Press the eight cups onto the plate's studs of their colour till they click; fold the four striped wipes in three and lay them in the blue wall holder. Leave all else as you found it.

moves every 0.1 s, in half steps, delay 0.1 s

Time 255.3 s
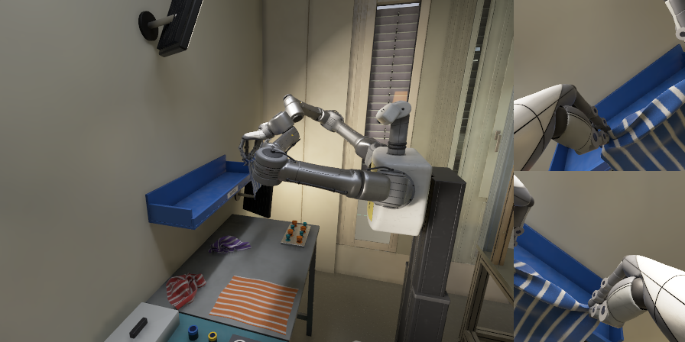C516 R503568614470595510410469529000t517541635i525551635m507554636r489552632e606545658 L486574569471595509590531470000t518455634i526444636m506445633r489448631e512560472

R453460541t503523491 L451464542t502479491
R447474539501500504500t503523491 L446476539502500506500t502479491
R444486535t502522491 L442486536t502479491
R443498532t502522491 L443498532t502479491
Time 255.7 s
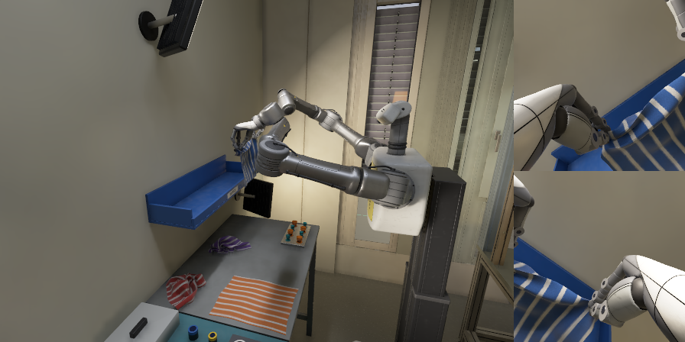C516 R493560623469594510410467529000t517543634i524549634m507554636r489552632e602545657 L476565579469595510590533471000t518455634i526444636m506445633r489448631e514556481

R446504528t502522491 L444506529t502479491
R447508526t502522491 L444512527t502479491
R449510525t502522491 L446514527t502479491
R453510524t502522491 L451514525t502479491
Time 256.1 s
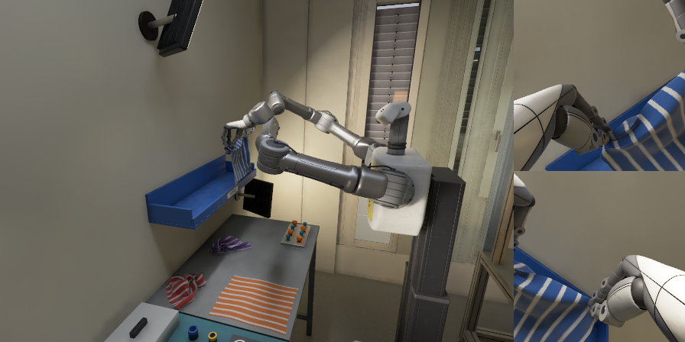C516 R481561630468594510410467529000t517543634i524551635m507554636r489552632e595547654 L464565586468594510590533471000t518455634i526444636m506445633r489448631e516557489

R458510520t502522491 L456514521t502479491
R468506513t502521491 L466512513t502479491
R479502507t502521491 L477508508t502479491
R492500501t502521491 L490504501t502479491
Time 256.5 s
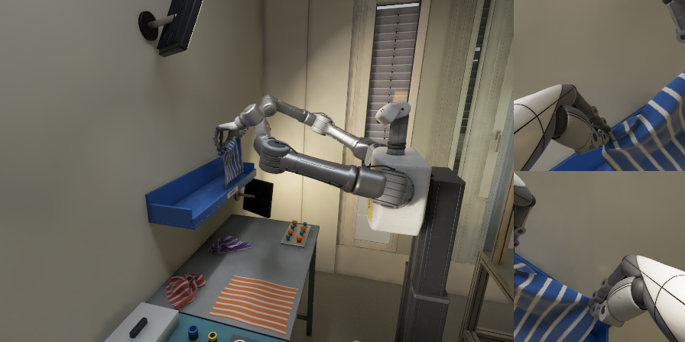C516 R472563635468594510410467529000t517543634i524551635m507554636r489552632e590549651 L455568591468594510590533471000t518455634i526444636m506445633r489448631e517558496

R499498498t502521492 Lt502479491
Rt502521492 Lt502479491
R503496497501500502500t502521492 Lt502479491
Rt502521491 Lt502479491
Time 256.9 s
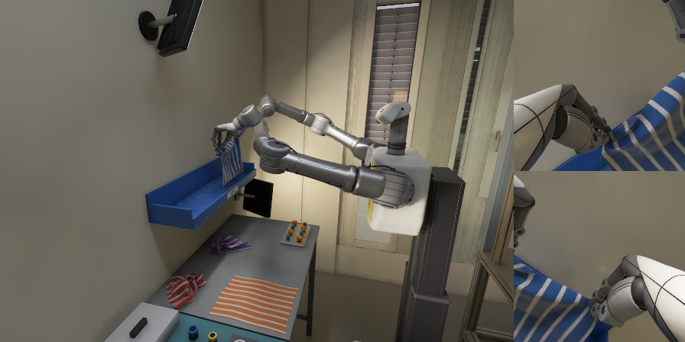C516 R470564636468594510410466529000t517543634i525551635m507554636r489552632e589550650 L453568592467594510589534471000t518455634i526444636m506445633r489448631e517559497

Rt502521491 Lt502479491
Rt502521491 Lt502479491
R502498493t502521492 L503498495t502479491
R504496492t502521492 L502498493t502479491
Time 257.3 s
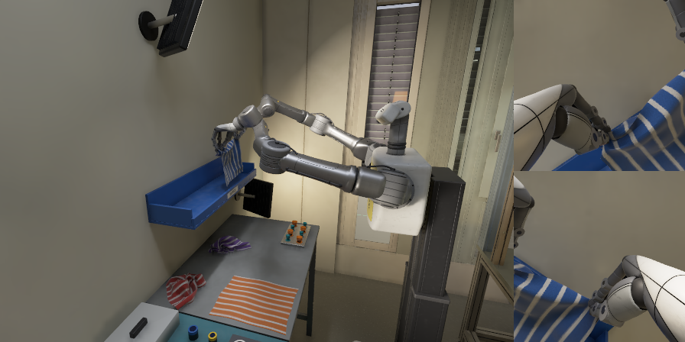C516 R470564636467594510411466529000t517544634i525551635m507554636r489552632e589550651 L453569592467594510589534471000t518455634i526444636m506445633r489448631e517559497

Rt502521492 Lt502479491
R503496495t502521492 Lt502479491
Rt502521492 Lt502479491
Rt502521491 Lt502479491
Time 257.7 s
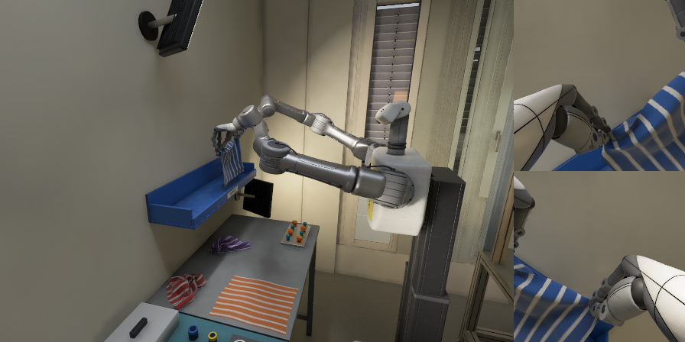C516 R470563635467594510411466529000t517544634i525551635m507554636r489552632e589550651 L453569591467594510589534471000t518455634i526444636m506445633r489448631e517559496

Rt502521491 Lt502479491
Rt502521491 Lt502479491
Rt502521492 Lt502479491
Rt502520492 Lt502479491
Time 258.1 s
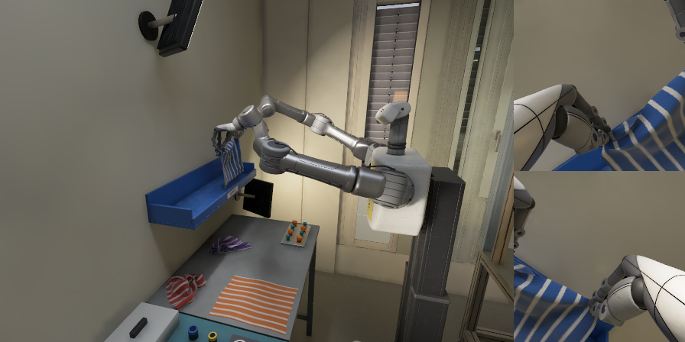C516 R470563635467594510411466529000t517544634i525552635m507554636r489552632e589550651 L453569591467594510589534471000t518455634i526444636m506445633r489448631e517559496

Rt502520492 Lt502479491
Rt502521491 Lt502479491
Rt502521491 Lt502479491
Rt502521492i497488495 Lt502479491
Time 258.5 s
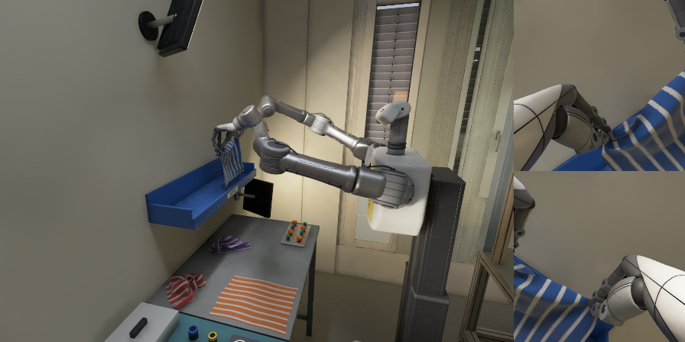C516 R470563635467594510411466529000t517544634i525552635m507554636r489552632e589550651 L453569591467594510589534471000t518455634i526444636m506445633r489448631e517559496

Rt502520492 Lt502479491
Rt502521491 Lt502479491
Rt502521491 Lt502479491
Rt502521491 Lt502479491
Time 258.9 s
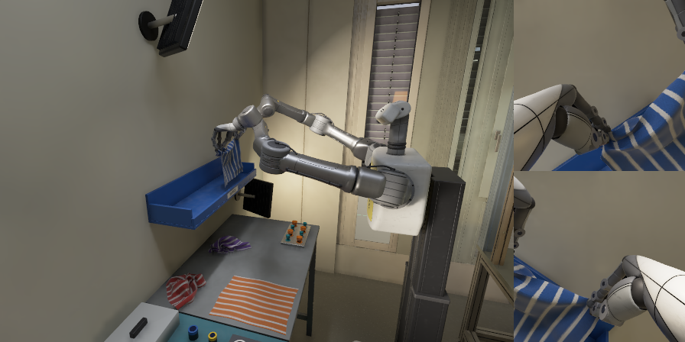C516 R470563635467594510411466529000t517544634i527550634m507554636r489552632e589550651 L453569591467594510589534471000t518455634i526444636m506445633r489448631e517559496

Rt502521491 Lt502479491
Rt502521491 Lt502479491
Rt502521491 Lt502479491
Rt502521491 Lt502479491
Rt502521491 Lt502479491
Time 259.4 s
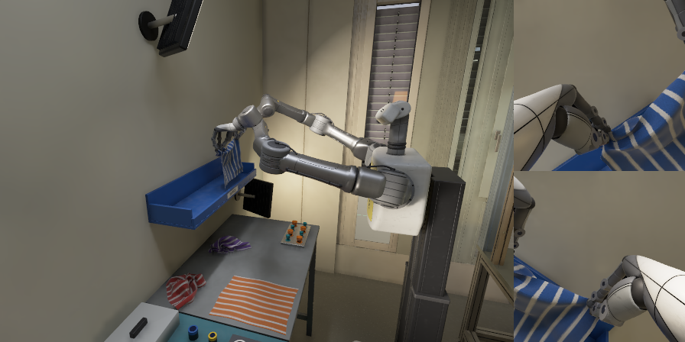C516 R470563635467594510411466529000t517544634i527550634m507554636r489552632e589550651 L453569591467594510589534471000t518455634i526444636m506445633r489448631e517559496

Rt502521491 Lt502479491
Rt502521491 Lt502479491
R501500497t502521492 L501500496t502479491
R497506499t502521492 L497504497t502479491
R494516500t502521491 L491512499501500502500t502479491
R488526502501500502500t502521491 L484518503503500503500t502479491
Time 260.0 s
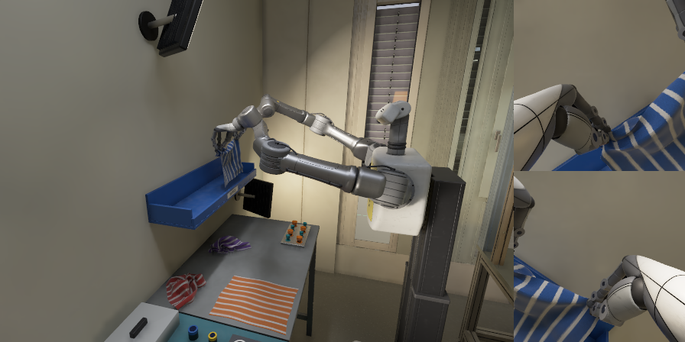C516 R470564635467594510411466529000t517544634i527550634m507554636r489552632e589550651 L453569591467594510589534471000t518455634i526444636m506445633r489448631e517559497

R484532503501500504500t502521491 L480522504503500503500t502479491
R484532503t502521491 L480524503501500504500t502479491
R484532503503500503500t502521491 L480524503501500504500t502479491
R484532503t502521491 L481524500502500506500t502479491
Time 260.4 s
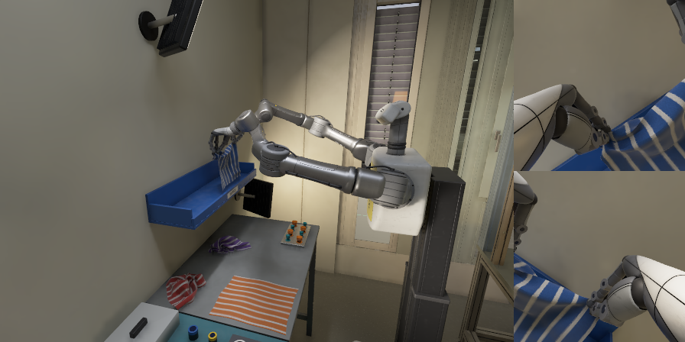C516 R466570637466593511411464529000t517544634i527550634m507554636r489552632e587553651 L448574593466593511589536471000t518455634i526444636m506445633r489448631e517563498

R482532504501500504500t502521491 L482524502t502479491
R480530504502502506500t502521491 L482524502502500506500t502479491
R481530506502502506500t502521491 L482524504t502479491
R480528504502500506500t502521491 L482526502504500505500t502479491
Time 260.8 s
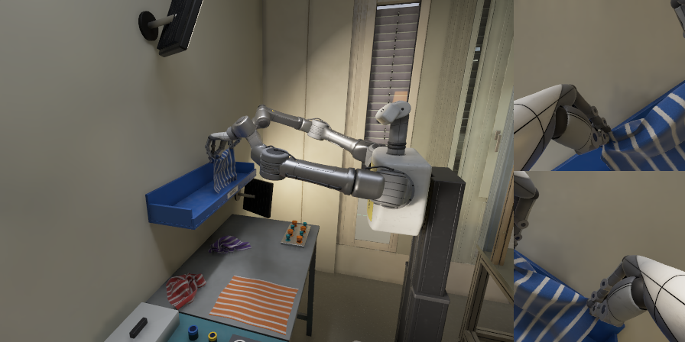C516 R462577638464592512412462528000t517544634i527550634m507554636r489552632e585557650 L444579594463592512588539472000t518455634i526444636m506445633r489448631e517566499

R480528503502500506500t502521491 L482526502504500505500t502479491
R480530503502500506500t502521492 L484526501502500506500t502479491
R478528505502500506500t502521492 L484526503502500506500t502479491
R478528505502500506500t502521491 L484528503502500506500t502479491e506520517
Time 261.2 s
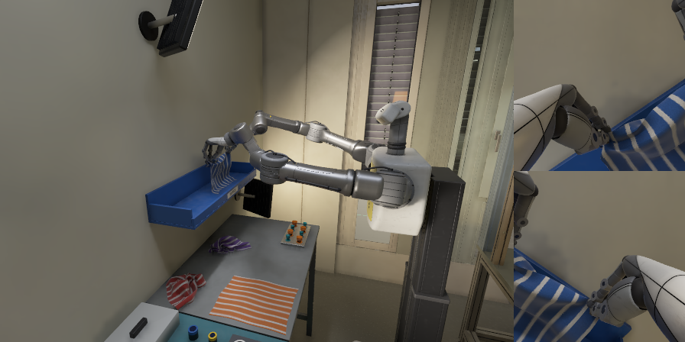C516 R457584640460591513414458528000t517544634i527550634m507554636r489552632e583561650 L439585595460591513586542472000t518455634i526444636m506445633r489448631e517571501

R478530503502500506500t502521491 L484528503502500506500t502479491e506514517
R480530503502500506500t502521491 L484526501502500506500t502479491e506518513
R480528504502500506500t502521491 L485526501504500505500t502479491
R480530504502500506500t502521491 L487528500504500505500t502479491
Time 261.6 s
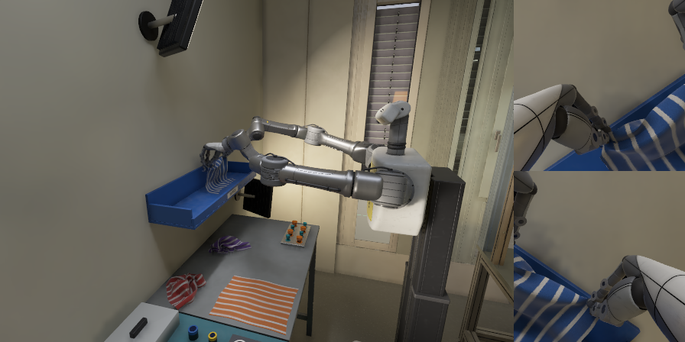C516 R452590642457589514415455528000t517544634i527550634m507554636r489552632e581565648 L435591597457589514585546473000t518455634i526444636m506445633r489448631e517574502

R482530502502500506500t502521491 L488528502502500506500t502479491
R484528503502500506500t502521491 L488526502t502479491
R488520502502500506500t502521491 L489520499501500504500t502479491
R491514499t502521491 L496514499t502479491
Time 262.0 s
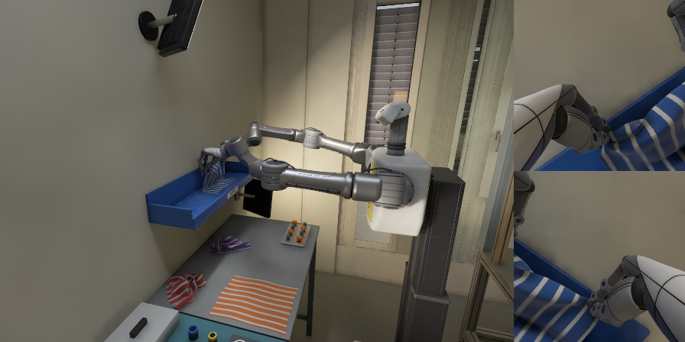C516 R447597643454588515417452527000t517544634i527550634m507554636r489552632e578569647 L432597598454588515583548473000t518455634i526444636m506445633r489448631e518578504

R496510499t502521491 L499510496t502479491
R499504496503500501500t502521492 L501502496501500502500t502479491
Rt502521492 Lt502479491
Rt502521491 Lt502479491
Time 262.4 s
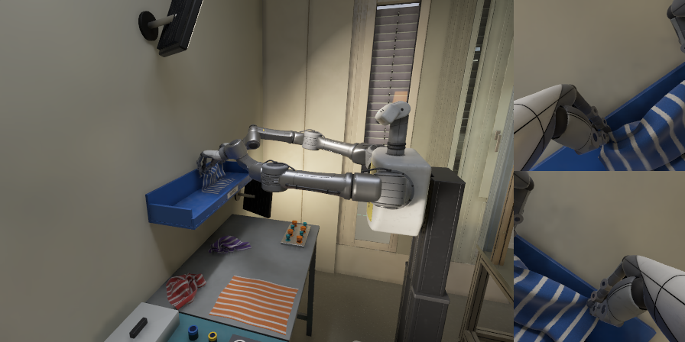C516 R446600644453587516417450527000t517544634i527550634m507554636r489552632e577571646 L430599599453587515583550473000t518455634i526444636m506445633r489448631e518580505

Rt502521491 L503498495t502479491
R503496497t502521491 Lt502479491
Rt502521491 Lt502479491
Rt502521491 Lt502479491
Rt502521491 Lt502479491
Rt502521491 Lt502479491
Rt502521491 Lt502479491
Rt502521492 Lt502479491
Rt502521492 Lt502479491
Rt502521491 Lt502479491
Rt502521491 Lt502479491
Rt502521491 Lt502479491
R506500494t502521491 L506502494t502479491
R509506491499500498500t502521491 L509508491501500497500t502479491
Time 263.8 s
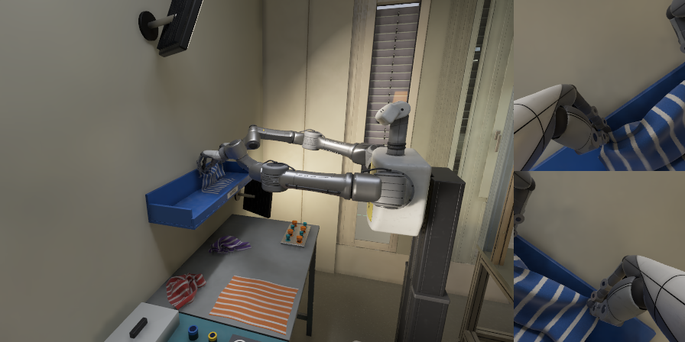C516 R446599644453587516418450527000t517544634i527550634m507554636r489552632e577571646 L430599599452587515582550473000t518455634i526444636m506445633r489448631e519580505

R517514488497500497500t502521491 L515514487501500496500t502479491
R522518484496500495500t502521491 L520518483498500494500t502479491
R528520484497500492500t502521491 L526522483497500492500t502479491
R530520484497500492500t502521491 L528522484497500492500t502479491
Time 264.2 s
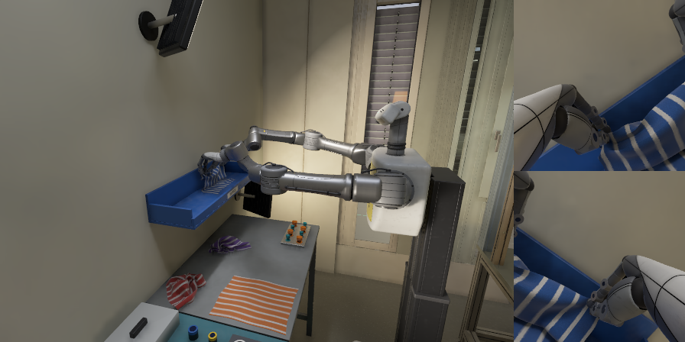C516 R448602642454588514417452527000t517544634i527550634m507554636r489552632e579571648 L432602597454588515584548473000t518455634i526444636m506445633r489448631e517582502

R531522485497500492500t502521491 L531522485497500492500t502479491
R532522487497500492500t502521491 L531522485497500492500t502479491
R531522485497500492500t502521491 L529524486497500492500t502479491
R529524486497500492500t502521492 L527526487497500492500t502479491e499508490
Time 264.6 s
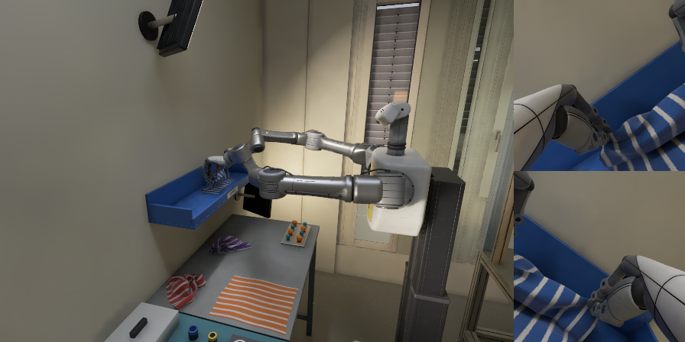C516 R454607640459590513414457528000t517544634i527550634m507554636r489552632e582572651 L438608595459590514586543472000t518455634i526444636m506445633r489448631e515584497

R527526485497500492500t502521492 L526526489497500492500t502479491
R525528485497500492500t502521491 L523526488497500492500t502479491
R523528486497498492500t502521491 L522528489497500492500t502479491
R520524489498498494500t502521491 L518526490498500494500t502479491
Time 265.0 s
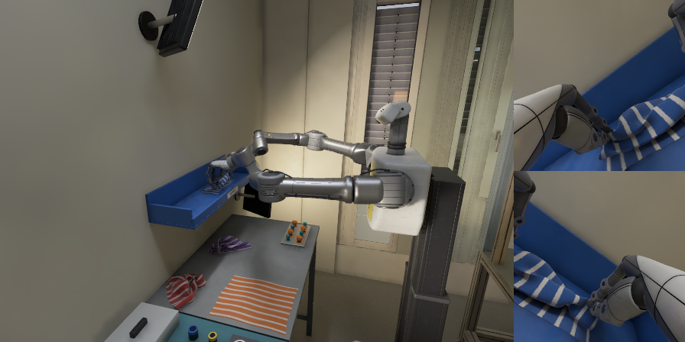C516 R460613638463592511412462529000t517544634i527550634m507554636r489552632e584573653 L444614593464592512588538472000t518455634i526444636m506445633r489448631e515586494

R517520488498500494500t502521491 L514520491498500494500t502479491
R514514491t502521491 L512514492t502479491
R508508493t502521491 L508508493t502479491
R505502496501500497500t502521491 L504504494499500498500t502479491
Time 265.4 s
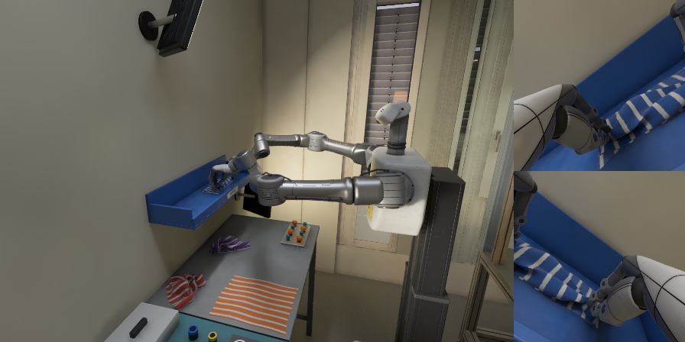C516 R463618636467594510411465529000t517544634i527550634m507554636r489552632e585574654 L446618592467594511589535471000t518455634i526444636m506445633r489448631e514589493

Rt502521491 Lt502479491
Rt502521491 Lt502479491
Rt502521491 Lt502479491
R503496495501500502500t502518492i495492496m499492496r500501500 L503496497t502482492i496514494m500500499r500499501
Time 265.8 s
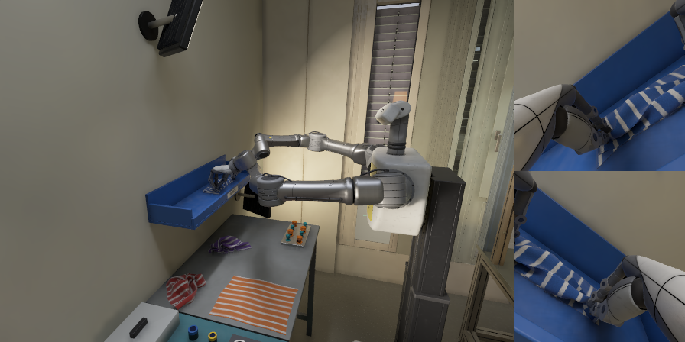C516 R463619636468594510410466529000t517544634i527550634m507554636r489552632e585574654 L447619591468594511590534471000t518455634i526444636m506445633r489448631e514589493

Rt500506497i498502500m500503499r500510501 L505496496501500502500t500495497i498502498m500493501r500491501
R504496494501500502500t498489500i499517502m500517501r500518500 L507494496501500504500t498511500i500488500m501484502r500481501
R507494496501500504500t497483501i501521501m500516500r500519500 L507494496t497519500i500482499m501483502r500476501
R507494496t497481501i500519501m500516499r500511499 L509494495501500504500t497520501i499482499m500487501r500486499
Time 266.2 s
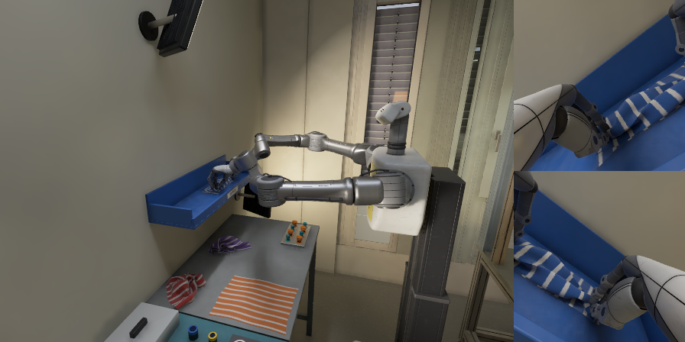C516 R464619636467594511411465529006t517540634i526560636m506564637r489565632e586574654 L447619591466594511589535471008t517460633i526438636m506434635r489434632e514589492

R506494494501500504500t498490500i499510499r500507499 L509494497t498510500i499491499
Rt500497500 L507496496501500504500i499498500m500498500r500500499
R504496494501500502500m500501500r500503500 L505496496
L504496494
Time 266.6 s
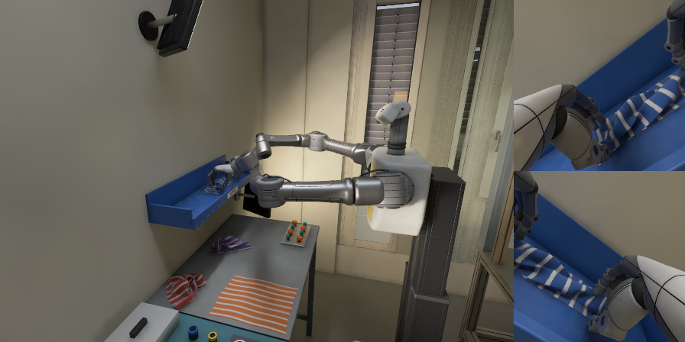C516 R464618636464593511412463529032t515526634i525574635m506575635r489575631e587574655 L448618591464593512588538472033t515474634i525425635m506425635r489425631e514589491

hold
R503498497
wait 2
R504488499 L503488495
R506476500499500498500 L503476491499500498500
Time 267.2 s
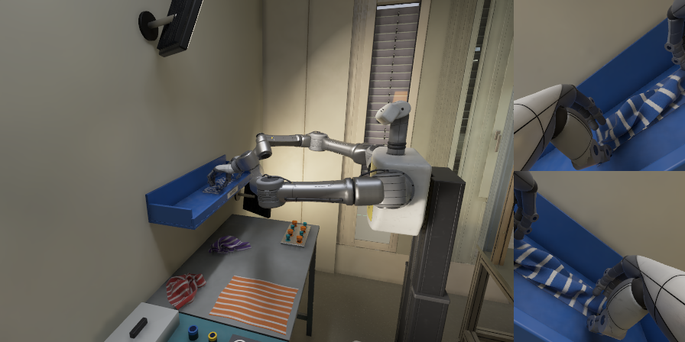C516 R465618635464593511412463529032t515526634i525574635m506575635r489575631e587574655 L449618591464593512588538472033t515474634i525425635m507425635r489425631e514589491

R509462501499500496500 L506464485499500496500e496474501
R509454503501500496500 L507458483498500494500e497466497
R511452503500500494500 L508454485497500492500
R511454501498500494500 L508452485497500492500
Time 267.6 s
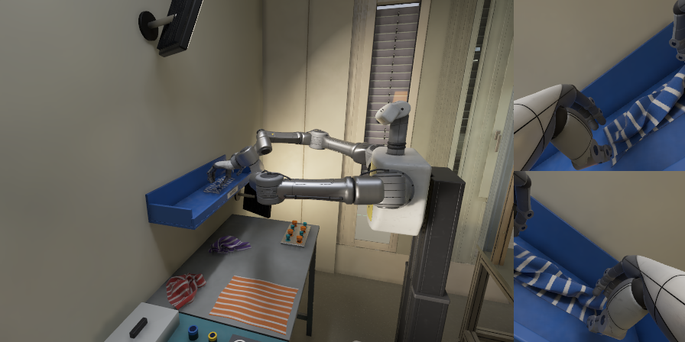C516 R466612636466593511411464529032t515526634i525574635m506575635r489575631e588571655 L449612589466593511589536471033t515474634i525425635m507425635r489425631e513585489

R510452499498500494500 L508452485498500494500
R509452497498500494500 L508452487498500494500
R510456492498500494500 L509458489498500494500
R509462495498500494500 L509462489498500494500
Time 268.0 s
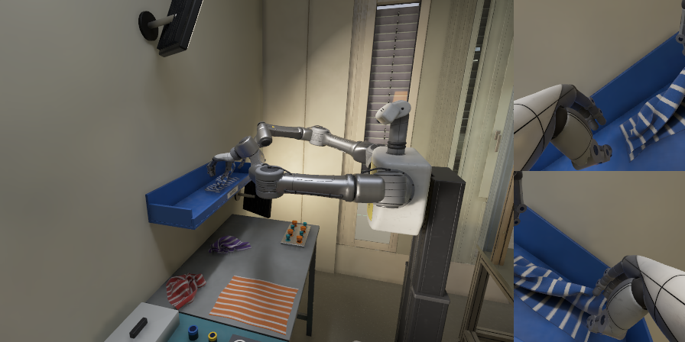C516 R468602637470595510410469529032t515526634i525574635m506575635r489575631e588566655 L451602587471595510590531471033t515474634i525425635m507425635r489425631e513579488

R507470496 L507470489
R505478496499500498500 L506478492499500498500
R505488496 L504488492499500498500
R503494497
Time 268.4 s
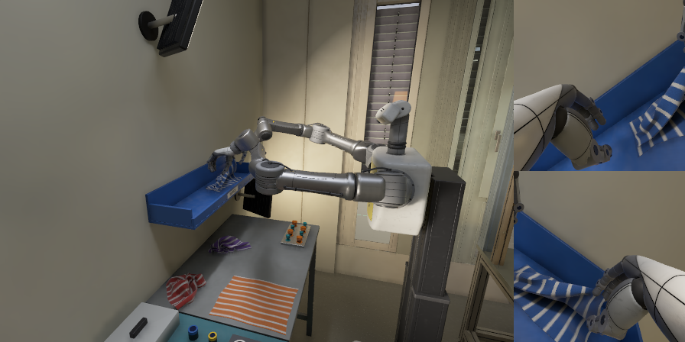C516 R469597637473596509409472529032t515526634i525574635m506575635r489575631e588563654 L452597585473596509591528470033t515474634i525425635m507425635r489425631e513575488

hold
L501498497
hold
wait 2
R496500499500502500500t501504500i500499500m500497500r500498500
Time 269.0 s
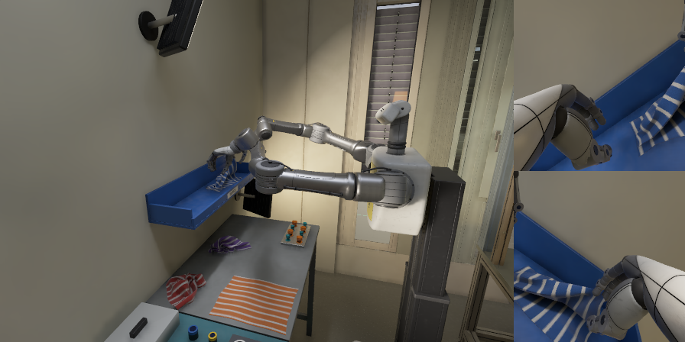C516 R469596637473596509409472529032t515526634i525574635m506575635r489575631e588563654 L452596585474596508591528470033t515474634i525425635m507425635r489425631e513575488

R487504506501504502500t501507500i500495500m500494500r500494500
R478510511501508504500t502510500i500492500m500491500r500491500
R473514515504510505500t501505500i500490500m500495500
R473516515504510505500t501504500i500496500m500495500r500495500
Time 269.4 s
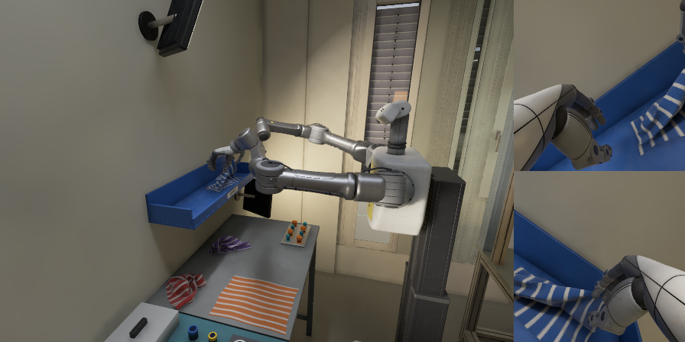C516 R465598639472596510410470533017t516534634i525568635m506568635r489568631e587563653 L452596585474596508591528470033t515474634i525425635m507425635r489425631e513575488

R477518514502510506500t500501500i500499500m500499500r500496500
R487526513501510504500t500506498i499499499m500498499r500495500
R499532509501508502500t500501500i500499500m500499500r500499500
R509534503499506498500t500503499m500499500r500499500
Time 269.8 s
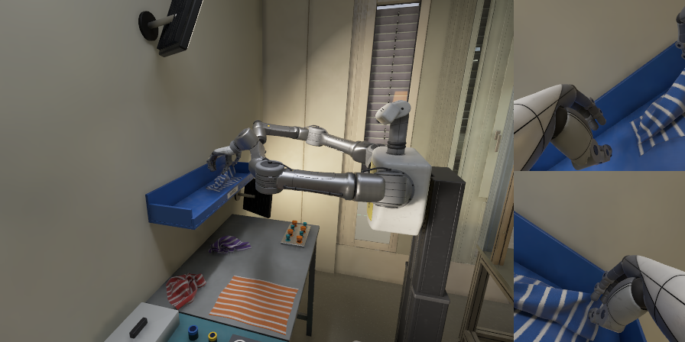C516 R461603643471595513414468539010t517539634i525564635m506565635r489562631e583565651 L452596585474596508591528470033t515474634i525425635m507425635r489425631e513575488

R518532498499504496500t501509497i499496499m500497499r500498500
R522532497499502496500t502518494i498491497m500495498r500497500
R523532494498502494500t499496501i500502500m500501500r500501500
R525530494498502494500t499498501i501500500m500500501r500499500
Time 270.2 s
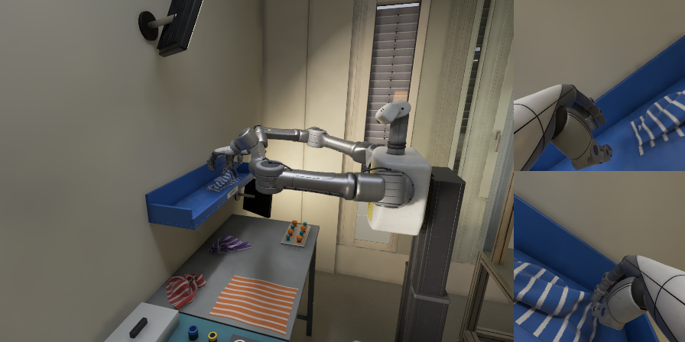C516 R464611643473595513414470541000t518548631i524560634m506561634r489561631e584568652 L452596585474596508591528470033t515474634i525425635m507425635r489425631e513575488

R525530492498500494500t500505498i500495499m500498500r500498500
R523528492498500494500t501515494i499491497m500495498
R521524493498500494500t500511496i499494498r500498500
R515516493t498490504i501504502m500503502r500504500
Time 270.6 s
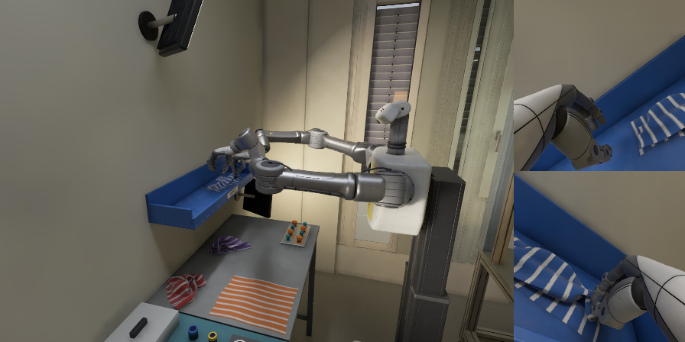C516 R469617642477597511413474542000t518548631i524559634m506560634r489559631e586570654 L452596585474596508591528470033t515474634i525425635m507425635r489425631e513575488

R511510494499500498500t498487504
R507502496499500498500
Rt499496501m500501500
hold
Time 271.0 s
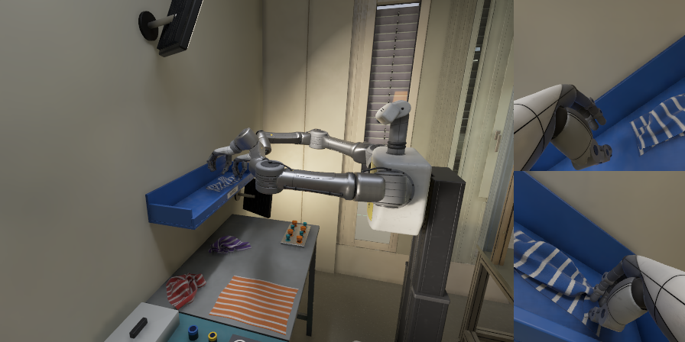C516 R471619642479597511413476542010t516537635i525562636m506563636r489563631e587571655 L452596585474596508591528470033t515474634i525425635m507425635r489425631e513575488

Rt500502500
hold
Rm500505500r500504499
hold
Rr500504499
Rm500504499r500506500
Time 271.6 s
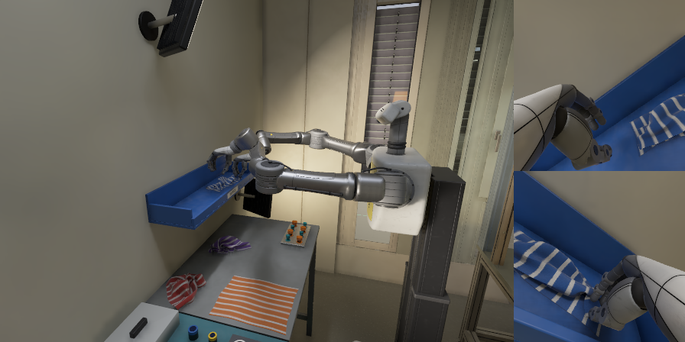C516 R471619642479597511413476542010t516538635i525563636m506567635r489566630e587571655 L452596585474596508591528470033t515474634i525425635m507425635r489425631e513575488

Rm500504499r500506501
Rm500505500r500507501
Rm500506501r500507501
Rm500506501r500506500
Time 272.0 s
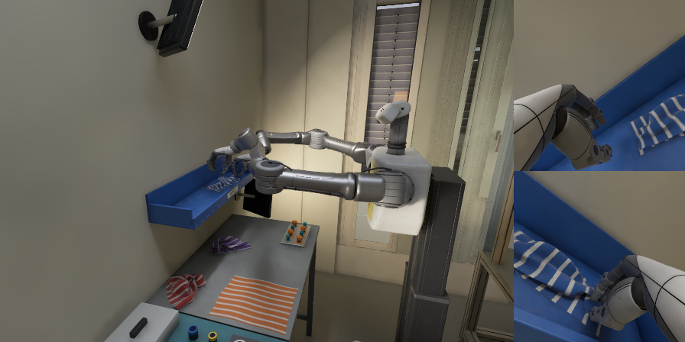C516 R471619642479597511413476542013t516538635i525563636m506572635r489573631e587571655 L452596585474596508591528470033t515474634i525425635m507425635r489425631e513575488

Rm500506501r500505500
Rm500504500
hold
hold
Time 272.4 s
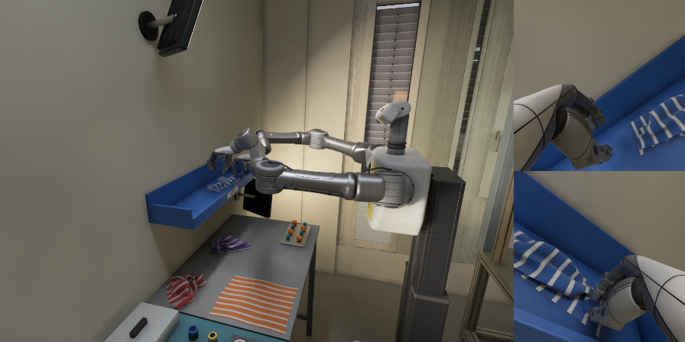C516 R471619642479597511413476542016t516538635i525563636m506579636r489580631e587571655 L452596585474596508591528470033t515474634i525425635m507425635r489425631e513575488

R503492497
R503484497
R503474497
R502468499
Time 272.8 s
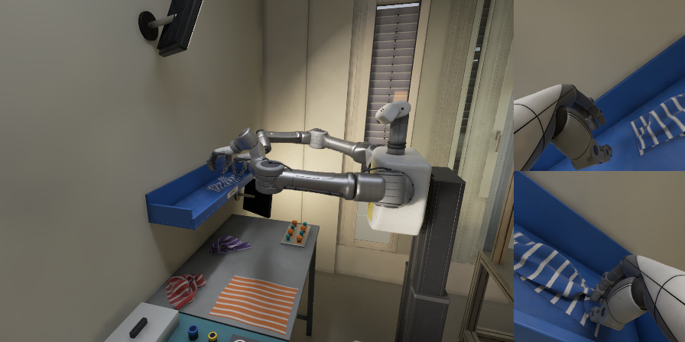C516 R471618642479597511413476542017t516538635i525563636m506580635r489580631e587570655 L452596585474596508591528470033t515474634i525425635m507425635r489425631e513575488

R502466499
R504468499
R503478497501500502500
hold
